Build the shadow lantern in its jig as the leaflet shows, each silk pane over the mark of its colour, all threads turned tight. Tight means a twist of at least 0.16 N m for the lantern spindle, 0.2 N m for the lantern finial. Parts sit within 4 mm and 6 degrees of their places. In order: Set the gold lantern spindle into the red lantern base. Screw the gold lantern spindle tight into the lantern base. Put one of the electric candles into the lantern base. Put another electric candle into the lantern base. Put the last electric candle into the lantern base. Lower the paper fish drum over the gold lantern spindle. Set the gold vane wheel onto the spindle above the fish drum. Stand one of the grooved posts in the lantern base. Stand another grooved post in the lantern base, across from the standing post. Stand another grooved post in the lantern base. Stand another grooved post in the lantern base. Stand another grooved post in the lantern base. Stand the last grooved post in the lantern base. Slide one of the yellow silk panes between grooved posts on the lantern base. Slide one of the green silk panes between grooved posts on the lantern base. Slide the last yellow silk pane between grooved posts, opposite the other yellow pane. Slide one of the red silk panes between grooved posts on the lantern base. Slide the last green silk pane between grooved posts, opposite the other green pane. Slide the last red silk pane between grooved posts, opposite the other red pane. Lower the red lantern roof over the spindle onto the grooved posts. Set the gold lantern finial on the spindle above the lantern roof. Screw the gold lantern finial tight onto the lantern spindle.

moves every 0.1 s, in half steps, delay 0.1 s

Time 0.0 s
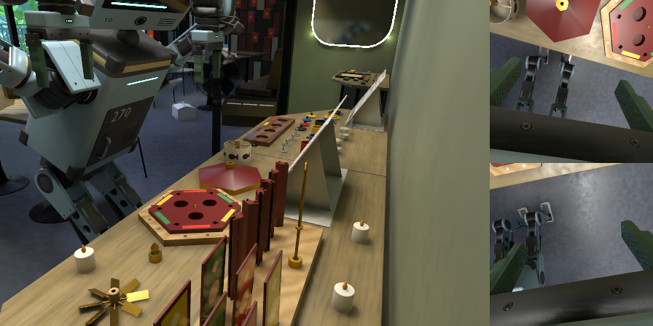C522 R411531434500600499469499405110e337500429 L475539505500600500469500405110e478498581

hold
R500496500 L500494500e505504498
R497482501e500490496 L500482500e510506495
R497466501e499478491 L497466501e509498493
R497454501499500497500e498466493 L497452501499500497500e505486493
R498444499e496454499 L497442501e499476491
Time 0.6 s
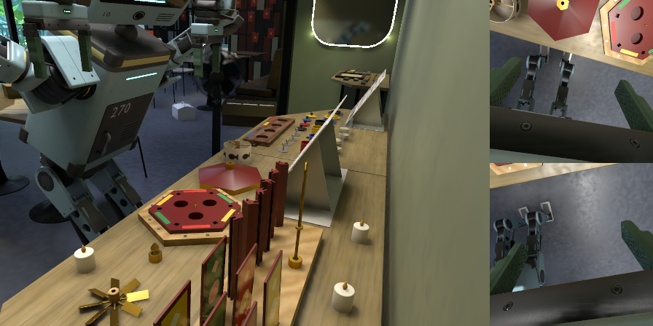C522 R410526434501600499469499405110e337497429 L475533505500600500469500405110e480498580

R497446501e498452499 L497446501e495472492
R499456502e498454499 L498454499e491468495
R500462500e496456499 L500460500e490468498
R500462500e494456498 L499460502501500498500e490468498
R498458499501500498500e494452500 L500458500e487464500
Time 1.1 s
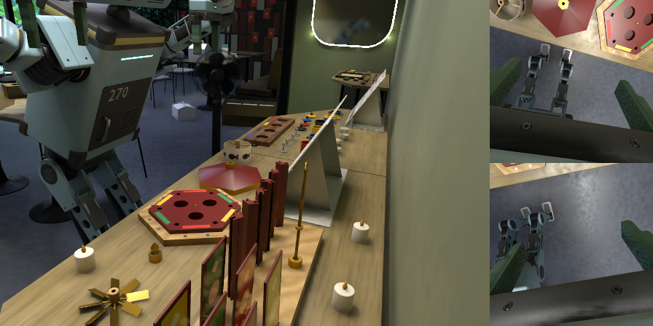C522 R410512434502600499469499405110e336485429 L474520505501600500469500405110e478490579

R498458499e493450502 L500458500e485464499
R500462500500500500500e496448500 L500464500e483468500
R503468499e498448499 L503472499499500502500e481472499
R505480498499500502500e501450498 L505484498501500503500e481478499
R507496498500500504500e508470496 L507500498500500504500e491498497
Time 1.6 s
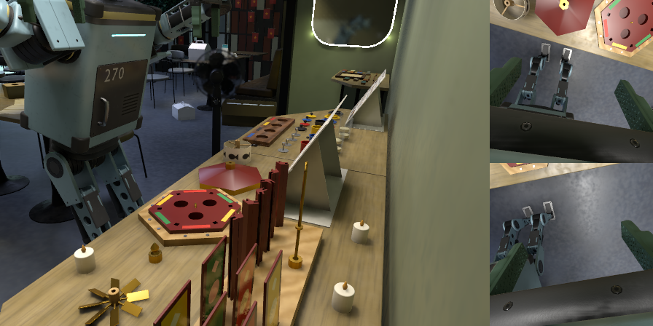C522 R410502434502600499469500405110e335471429 L474509505502600499469500405110e474481578

R507506498 L505510498501500503500
hold
hold
hold
hold
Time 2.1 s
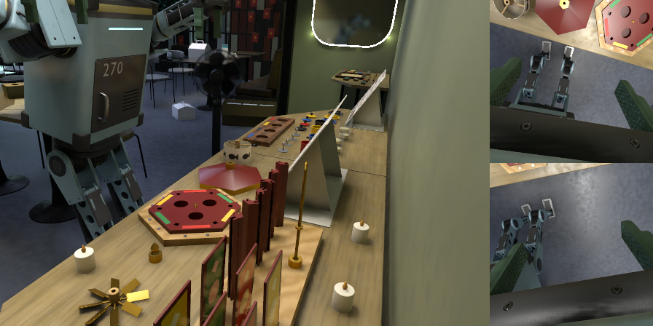C522 R411503434500600499469499405110e336468428 L475511505500600500469500405110e473481578

B501498501
B503494504
B506489507
B508484509
R500500496 B510479512
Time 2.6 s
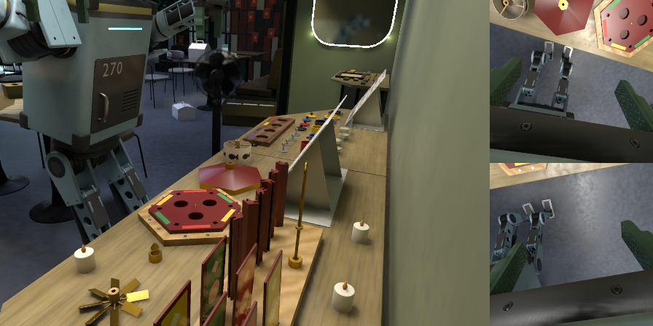C522 R413502431500600499470499404110e338468425 L476511503500600500470500405110e473481576

B512475515
B515472517
B516469518
B517466520
B518465521
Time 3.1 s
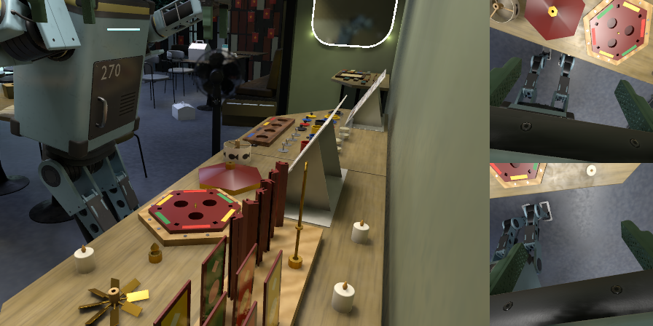C522 R424502415500600499477499403110e351468403 L483511491500600500477500403110e474481564

B519464522
B520463522
B519463523
B519464522
B518466521
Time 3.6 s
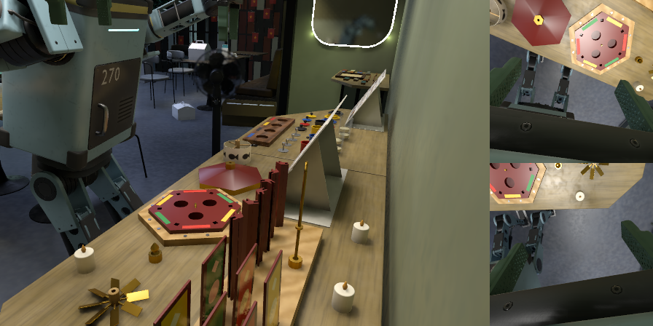C522 R440502397500600499485499401110e367468379 L492511478500600500485500401110e477481550

L499498502 B516469519
B514471517
B513475515
B511479513
B509483510
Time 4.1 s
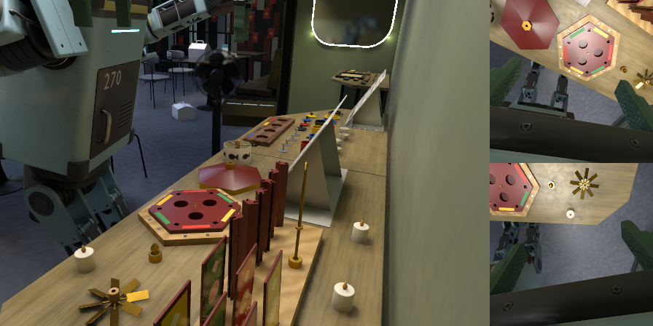C522 R452502385500600499491499400110e381468363 L499510469500600500491500400110e480481539

B506487507
B504492505
hold
hold
hold
